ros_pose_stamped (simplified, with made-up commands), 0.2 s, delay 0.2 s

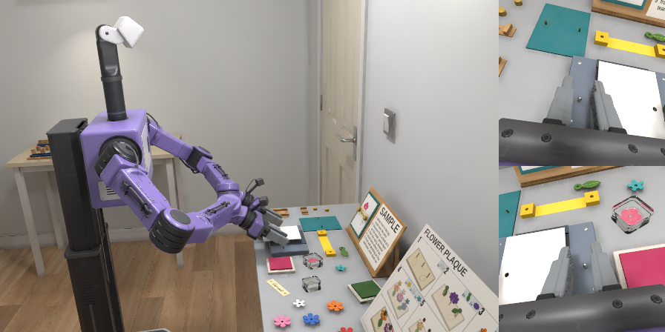R 551 -205 53, 81 -9 -58, -10 -99 1, 26. L 563 -66 54, 82 -7 -58, -8 -100 0, 25. Base. Camera 289 -1480 750, 12 94 -32, 99 -14 -5
right_pose: {position: {x: 0.5511, y: -0.2054, z: 0.0529}, orientation: {x: 0.887, y: -0.043, z: 0.460, w: 0.027}}
right_gripper: {position: 0.0255}
left_pose: {position: {x: 0.5633, y: -0.0661, z: 0.0542}, orientation: {x: 0.887, y: -0.036, z: 0.461, w: 0.019}}
left_gripper: {position: 0.0247}
base: {forward: 0.0000, left: 0.0000, turn_left: 0.000}

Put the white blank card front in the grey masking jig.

right_pose: {position: {x: 0.5503, y: -0.2047, z: 0.0402}, orientation: {x: 0.886, y: -0.041, z: 0.461, w: 0.022}}
right_gripper: {position: 0.0264}
left_pose: {position: {x: 0.5627, y: -0.0707, z: 0.0409}, orientation: {x: 0.887, y: -0.040, z: 0.460, w: 0.021}}
left_gripper: {position: 0.0255}
base: {forward: 0.0001, left: 0.0000, turn_left: 0.000}
